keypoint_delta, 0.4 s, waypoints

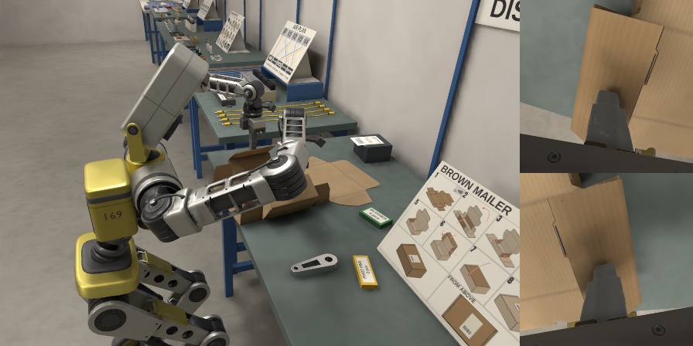R 102 602 1023, 0 100 -1, 43 -1 -90, 0. L -18 600 1279, 0 100 0, 43 0 -90, 0. Base. Camera 724, 1 48 87, 100 -1 0

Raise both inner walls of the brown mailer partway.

R502481497498500503498501503 L499482505503499492499500500 B501500500
